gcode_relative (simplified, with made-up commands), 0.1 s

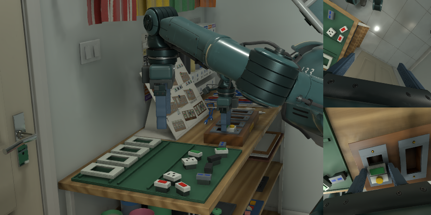R 289 -492 880, 0 1 -100, -26 -96 -1, 56. L 462 207 1122, 0 0 -100, 0 100 0, 110. Base. Camera 373 1166 1396, 9 -96 -26, -100 -9 -3

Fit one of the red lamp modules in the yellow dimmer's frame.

T1 G91 G1 X0.0 Y0.0 Z7.0
